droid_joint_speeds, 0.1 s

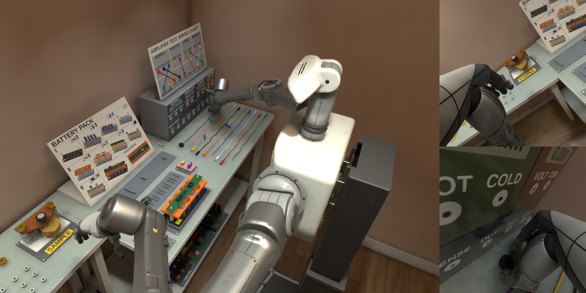R joints 48 60 -68 49 51 -44 90, 723 -705 27, 18 8 -98, 41 -91 0, 21, tips 14 25 134, 16 77 135, 7 47 79, -11 43 71. L joints -16 97 7 144 54 -58 64, 464 400 248, 0 0 -100, -100 0 0, 104, tips 9 10 133, 25 -112 135, 7 -113 135, -11 -113 131. Torso joints 751. Base. Camera -19 739 1013, 33 -71 -62, -89 -46 5

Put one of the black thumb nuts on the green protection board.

[-0.01, -0.10, 0.00, -0.14, -0.01, 0.06, -0.02, 0.81, 0.000, 0.000, 0.000, 0.000, 0.000, 0.000, 0.000, 0.000, 0.000, 0.000, 0.000, 0.000, -0.01, 0.00, 0.01, 0.00, 0.00, 0.00, 0.00, 0.00, 0.000, 0.000, 0.000, 0.000, 0.000, 0.000, 0.000, 0.000, 0.000, 0.000, 0.000, 0.000, 0.000, 0.000, 0.000, 0.00]
